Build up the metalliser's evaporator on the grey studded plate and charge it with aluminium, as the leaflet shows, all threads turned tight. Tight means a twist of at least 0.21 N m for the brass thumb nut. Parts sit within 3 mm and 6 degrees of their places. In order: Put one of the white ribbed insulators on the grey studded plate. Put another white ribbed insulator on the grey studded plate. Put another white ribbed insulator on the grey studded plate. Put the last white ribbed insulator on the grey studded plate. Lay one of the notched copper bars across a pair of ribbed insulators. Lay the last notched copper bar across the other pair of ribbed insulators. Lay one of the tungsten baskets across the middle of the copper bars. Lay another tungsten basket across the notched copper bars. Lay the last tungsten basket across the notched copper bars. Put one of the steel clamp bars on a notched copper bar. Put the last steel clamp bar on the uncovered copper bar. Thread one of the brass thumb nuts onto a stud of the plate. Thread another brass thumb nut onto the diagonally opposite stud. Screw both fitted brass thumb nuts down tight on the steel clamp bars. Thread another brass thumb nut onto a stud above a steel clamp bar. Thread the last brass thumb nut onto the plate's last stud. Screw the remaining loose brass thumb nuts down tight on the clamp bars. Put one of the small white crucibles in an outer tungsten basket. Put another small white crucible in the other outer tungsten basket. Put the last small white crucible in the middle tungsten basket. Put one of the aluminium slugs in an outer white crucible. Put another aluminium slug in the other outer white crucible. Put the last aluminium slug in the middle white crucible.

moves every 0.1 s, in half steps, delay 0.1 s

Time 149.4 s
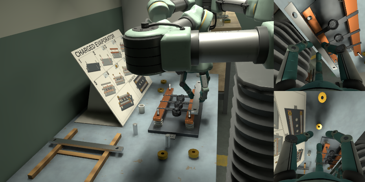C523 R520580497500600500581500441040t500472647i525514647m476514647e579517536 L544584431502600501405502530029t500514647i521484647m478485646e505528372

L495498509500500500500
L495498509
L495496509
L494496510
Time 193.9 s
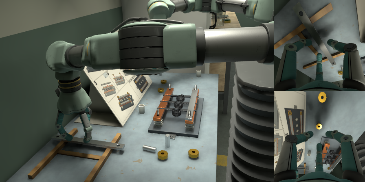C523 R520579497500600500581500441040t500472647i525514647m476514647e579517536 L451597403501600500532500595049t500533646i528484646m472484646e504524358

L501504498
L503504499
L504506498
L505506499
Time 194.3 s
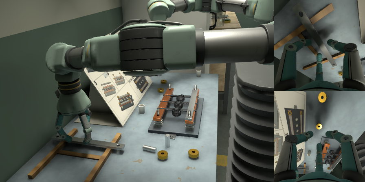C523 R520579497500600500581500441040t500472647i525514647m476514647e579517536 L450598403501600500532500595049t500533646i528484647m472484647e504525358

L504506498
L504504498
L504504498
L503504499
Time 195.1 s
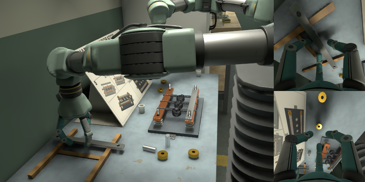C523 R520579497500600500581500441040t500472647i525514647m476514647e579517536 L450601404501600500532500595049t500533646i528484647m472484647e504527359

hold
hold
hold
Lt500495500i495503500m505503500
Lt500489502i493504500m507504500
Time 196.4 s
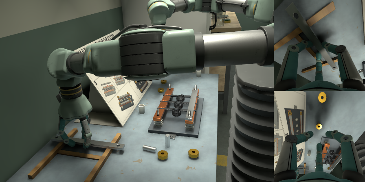C523 R520579497500600500581500441040t500472647i525514647m476514647e579517536 L451602404501600500532500595030t500515648i522484647m478484648e504527359

Lt500479488i498514497m503512496
Lt500480487i497516496m503515495
hold
L504492498
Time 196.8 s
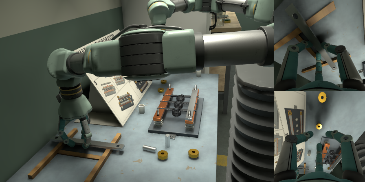C523 R520580497500600500581500441040t500472647i525514647m476514647e579517536 L450602404501600500532500595029t500514647i521484647m478484647e504527359

L504470498
L505440499500502500500
L505406499499506502500
L508386498500510500500
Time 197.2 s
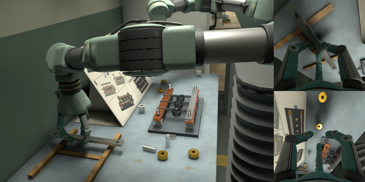C523 R520580497500600500581500441040t500472647i525514647m476514647e579518536 L450597403500600500532500595029t500515647i521484647m478485647e504525358

L518386497500522500500
L535398495500534500500
L561428494500542500500
L582452490500544500500
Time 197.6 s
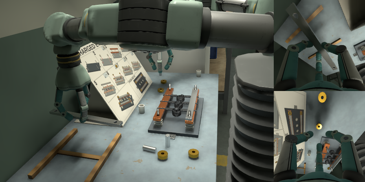C523 R520579497500600500581500441040t500472647i525514647m476514647e579517536 L454578403500600500546500589029t500515647i521484647m478485647e505513355

L597476490500544500500
L602488493500546500500
L604496505500546500500
L599496521500546500500
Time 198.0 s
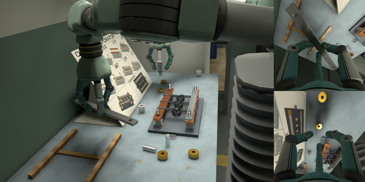C523 R520579497500600500581500441040t500472647i525514647m476514647e579517536 L470574402499600500569501573029t500515647i521484647m478485647e507506343

L590496544498544499500
L578496560498544499500
L570496574498546499500
L564496580498546499500
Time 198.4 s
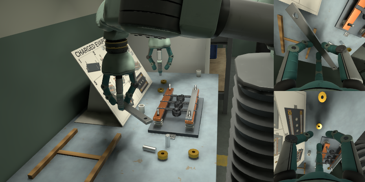C523 R520579497500600500581500441040t500472647i525514647m476514647e579518536 L485574410498600499586502551029t500515647i521484647m478485647e507504342

L561496582500546500500
L560496584500544500500
L559496581500544500500
L559496581500544500500
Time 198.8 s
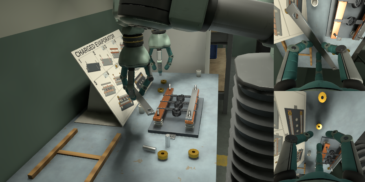C523 R520580497500600500581500441040t500472647i525514647m476514647e579518536 L496574425498600499597502525029t500515647i521484647m478485647e507503354

L559496581500546500500
L558496583500546500500
L559496581499546502500
L557498580499544502500
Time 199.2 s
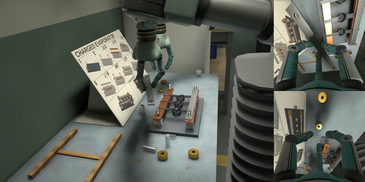C523 R520580497500600500581500441040t500472647i525514647m476514647e579517536 L506574440498600499600502497029t500515647i521484647m478485647e508502369

L557508577499542502500
L552520570500536500500
L538536550500524500500
L523544528
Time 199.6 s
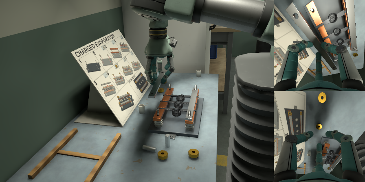C523 R520580497500600500581500441040t500472647i525514647m476514647e579517536 L516577454497600499596502473029t500515647i521484647m478485647e512502384

L509538508
L503526499
L501512498
L504504498500500500500
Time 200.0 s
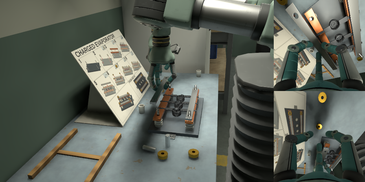C523 R520580497500600500581500441040t500472647i525514647m476514647e579517535 L517584456497600499595502470029t500515647i521484647m478485647e512507388

L504498498
hold
hold
hold
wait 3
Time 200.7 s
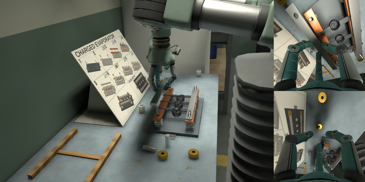C523 R520580497500600500581500441040t500472647i525514647m476514647e579517535 L517584456497600499595502470029t500515647i521484647m478485647e512508388

hold
hold
L500496496
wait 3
L506494485
L512494475e491510481
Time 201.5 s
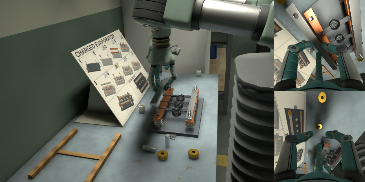C523 R520580497500600500581500441040t500472647i525514647m476514647e579517535 L517584456497600499595502470029t500515647i521484647m478485647e512508388

L517494468e488508472
L516496470e491506476
L511498477e495500485
L508498486e498498492
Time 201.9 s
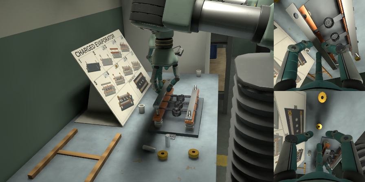C523 R520580497500600500581500441040t500472647i525514647m476514647e579518535 L519584451497600500595502470029t500515647i521484647m478485647e510509384

hold
hold
L502496497
hold
hold
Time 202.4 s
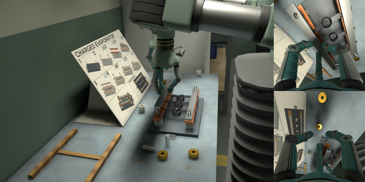C523 R520580497500600500581500441040t500472647i525514647m476514647e579518536 L520585451497600499595502470029t500515647i521484647m478485647e510508383

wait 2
L501496498501500498500
hold
L501498498503502499500
hold
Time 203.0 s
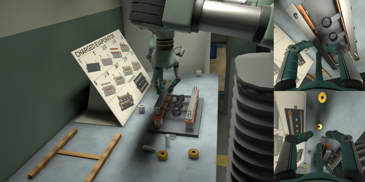C523 R520580497500600500581500441040t500472647i525514647m476514647e579517535 L520585451498600500595502470029t500515647i521484647m478485647e510509383

L502500497
L502500497
L502504497
L502504497
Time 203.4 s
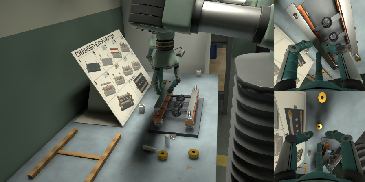C523 R520580497500600500581500441040t500472647i525514647m476514647e579517535 L520585451498600501595502469029t500515647i521484647m478485647e510509383

L502506497
L502508497
L502510497
L501510498
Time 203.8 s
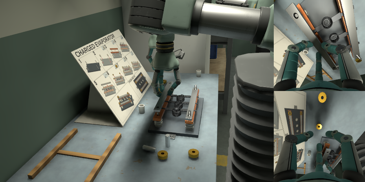C523 R520580497500600500581500441040t500472647i525514647m476514647e579517535 L520587450498600500595502469029t500515647i521484647m478485647e509510383

L501508498
L501508498
L502508497
L502508497
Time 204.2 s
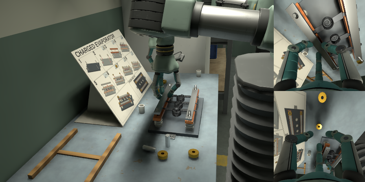C523 R520580497500600500581500441040t500472647i525514647m476514647e579517535 L520590451498600500595502469029t500515647i521484647m478485647e509512383

L502508497
L502506497
L502504497
hold
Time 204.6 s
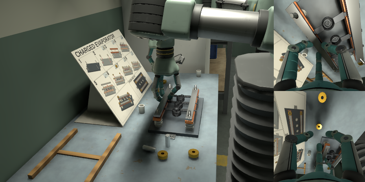C523 R520580497500600500581500441040t500472647i525514647m476514647e579517535 L520592450498600501595502469029t500515647i521485647m478485647e509513383

L502500497t500498500i500506500m501505500
L502496497t500497499i500508499m501508500
Lt500495499i501511499m501510500
Lt500491496i500513498m501512499
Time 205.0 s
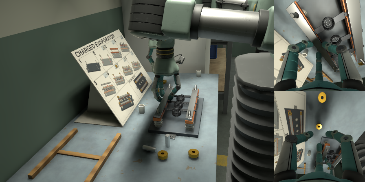C523 R520580497500600500581500441040t500472647i525514647m476514647e579517535 L520592450498600501595502469030t500517648i522485647m479486647e509513383

Lt500487494i499514497m501513498
Lt500483492i498514497m501513497
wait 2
L504498498t500492497i498501499m500501499
Lt500489494i498501498m500501497
L501498498t500485492i497502497
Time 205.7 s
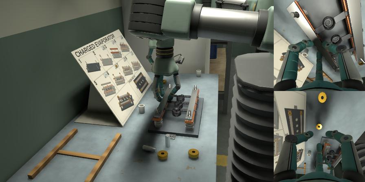C523 R520580497500600500581500441040t500472647i525514647m476514647e579517536 L520592451498600500595502469030t500518648i522486647m478486647e509513383

L498498499t500483491i497505497m500504497
L496498500t500482491i498509498m501508498
Lt500481491i498513499m502511499
L494496499
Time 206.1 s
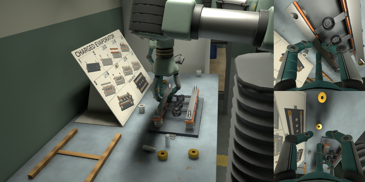C523 R520579497500600500581500441040t500472647i525514647m476514647e579517535 L520592451498600500595502469030t500515647i521484646m478484646e509514383

hold
L496498500t500497499i501505500m502505500
L498500499t500494498i501507500m502507500
Lt500492497i501509499m503508500
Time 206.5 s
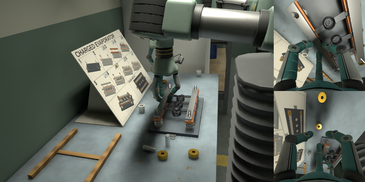C523 R520579497500600500581500441040t500472647i525514647m476514647e579518535 L519592451498600500595502469030t500517648i521486647m478486647e509514383

Lt500487495i501510499m503509499
L502502497500500500500t500483493i500510498m503509498
Lt500479490i500511497m503509497
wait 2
Lt500493497i498501500m500501499
Lt500490495i497502499m499502498
Lt500487493i496503499m499503498
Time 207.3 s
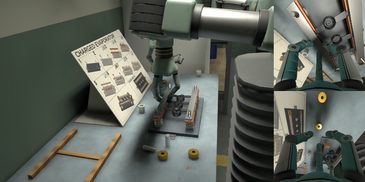C523 R520580497500600500581500441040t500472647i525514647m476514647e579518535 L519592451498600500595502470030t500517648i522486647m479487647e509513383

L499502497t500490496i498503500m500503499
Lt500498499i500502500m501502500
L497500498t500502501i502500500m500500501
L496498500t500503500i503499500m499500500
L496496500t500503500i504498500m497499500
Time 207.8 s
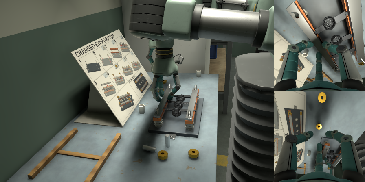C523 R520579497500600500581500441040t500472647i525514647m476514647e579518535 L519592451498600501595502469031t500518648i521485647m478485647e509514383

Lt500504499i505498500m496498500
Lt500517498i511495500m489495500
Lt500520497i511495500m490495500
Lt500514499i506497500m494497500
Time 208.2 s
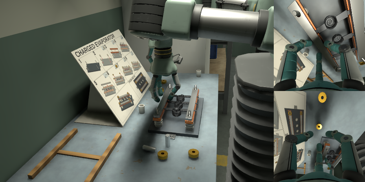C523 R520580497500600500581500441040t500472647i525514647m476514647e579518535 L518592451498600500595502469044t500526648i527483647m473483647e509513383

Lt500503500i500501500m499500500
Lt500497501
hold
hold
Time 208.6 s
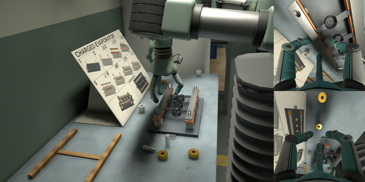C523 R520579497500600500581500441040t500472647i525514647m476514647e579517535 L518592451498600500595502469060t500538647i532481647m468481647e509513383

hold
L505496496501498498500
L508496495500498496500
L510496494
L509498496
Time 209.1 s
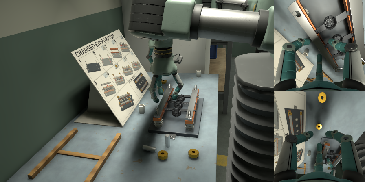C523 R520580497500600500581500441040t500472647i525514647m476514647e579517535 L519591451499600501595501470058t500537647i532482647m468481647e509513383

L509498496
L508498498
L508498498
L507498500
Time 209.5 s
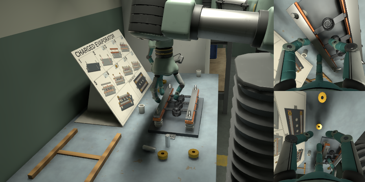C523 R520580497500600500581500441040t500472647i525514647m476514647e579518535 L520592451500600500595500470058t500537647i532482647m468481647e509514383

L507498500
L507496500
Lm501501500
hold
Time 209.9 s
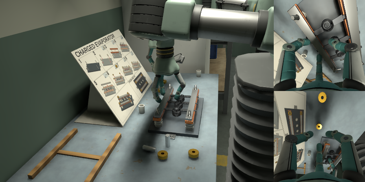C523 R520580497500600500581500441040t500472647i525514647m476514647e579518535 L521592451500600500595500470058t500537647i531481647m468481647e509514384

L501498498
L498498499i501502500m502503500
L494496499m502503499
L493494496
L493494496
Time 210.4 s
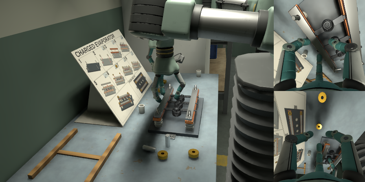C523 R520579497500600500581500441040t500472647i525514647m476514647e579517536 L521591451500600500595500470057t500537647i532482647m468482647e509514384

L496494495m500499500
Li500499500
hold
hold
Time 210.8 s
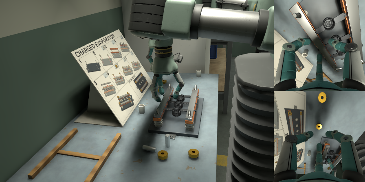C523 R520580497500600500581500441040t500472647i525514647m476514647e579517535 L519591451500600500595500470057t500537647i532482647m469482646e509513383

R500510496500486500500 L502482497m499500500
R499524497500472500500 L502468492500498500500
R499536497500460500500 L506456474500488500500
R501538498500460500500 L510458452500478500500
R502542497500468500500 L515468428498466499500
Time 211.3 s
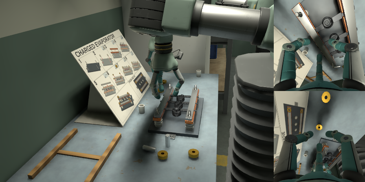C523 R520583497500600500588500452040t500472647i525514647m476514647e579519535 L520587450500600500596500472057t500537647i532482647m469482646e509510382

R502542497502478501500 L518482411498460499500
R502538497 L520492403498458499500
R502528497 L519496400498458499500
R501516498 L519496400498456499500
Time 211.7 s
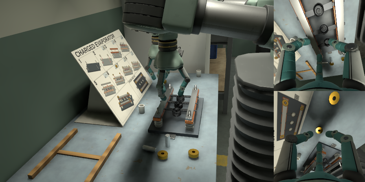C523 R520591497500600500594500467040t500472647i525514647m476514647e578523535 L522583436500600500600500494057t500537647i532482647m469482646e507508369

R501506498 L521498401498456499500
R501500498500500500500 L521498401498456499500
L521498401498456499500
L519498400498456499500
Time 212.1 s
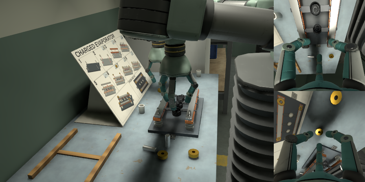C523 R520593497500600500594500467040t500472647i525514647m476514647e578524535 L526583416501600499597499524057t500537647i532482647m469482646e506508349

L519498400498458499500
L519498400497458498500
L520502403497458498500
R503496499 L519512409497460498500
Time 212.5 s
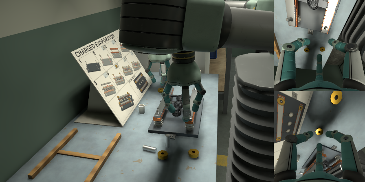C523 R519593497500600500594500467040t500472647i525514647m476514647e578524535 L529583401502600499589499546057t500537647i532482647m469482646e507510336

L518524418498464499500
L514538441497476501500
L510546464
L504542486
